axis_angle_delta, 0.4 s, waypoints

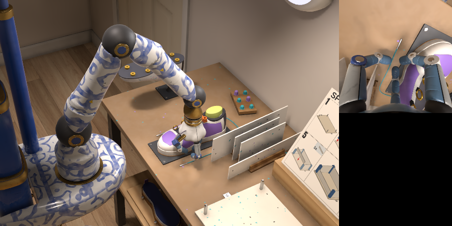R 438 -84 45, 0 0 -100, 8 100 0, 20, tips 0 -18 133, 15 9 132, -15 9 132. Base. Camera -204 -1202 1313, 34 68 -65, 90 -43 2

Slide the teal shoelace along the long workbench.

position: 0.3 0.0 -5.1; rotation: 0.02 0.03 1.00 7.5; gripper: 2.0; thumb: 0.0 0.0 0.0; index: 0.0 0.1 0.0; middle: 0.0 0.0 0.0
